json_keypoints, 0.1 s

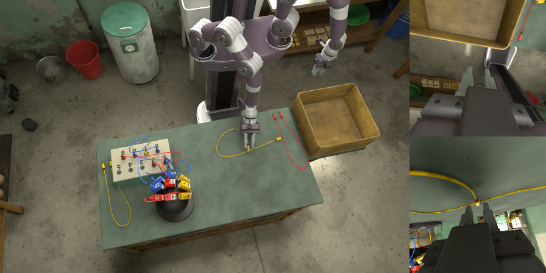R 448 -17 32, 70 -12 -70, 17 99 0, 26. L 210 374 250, 0 -2 -100, -1 -100 2, 26. Base. Camera 974 -369 1446, -40 9 -91, 20 98 1
{"right": {"points": [363.9, -2.1, 116.3, 443.9, -39.4, 31.7, 451.8, 6.2, 31.8]}, "left": {"points": [210.1, 376.7, 370.1, 209.6, 351.0, 250.6, 209.9, 397.3, 249.6]}, "base": [0.0, 0.0, 0.000]}

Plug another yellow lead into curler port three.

{"right": {"points": [363.5, -2.2, 111.5, 443.4, -39.4, 26.9, 451.3, 6.2, 27.0]}, "left": {"points": [210.0, 376.5, 370.1, 209.5, 350.9, 250.6, 209.8, 397.2, 249.7]}, "base": [0.2, 0.2, 0.001]}
